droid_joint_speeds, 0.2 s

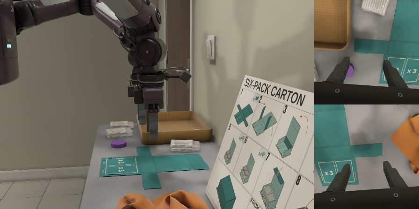R joints 113 32 -126 99 -62 16 -21, 498 -158 139, 0 3 -100, -7 -100 -3, 64. L joints 108 22 -126 92 -58 17 -24, 508 106 111, -1 -4 -100, -7 -100 4, 64. Torso joints 745. Base. Camera 359 -986 373, 18 97 -19, 98 -19 -2

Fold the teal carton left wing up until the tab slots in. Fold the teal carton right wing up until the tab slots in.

[-0.52, -0.17, -0.08, -0.29, 0.31, -0.34, -0.05, 0.42, -0.43, -0.30, -0.06, -0.43, 0.20, -0.15, -0.03, 0.42, 0.002, 0.000, 0.000, 0.00]
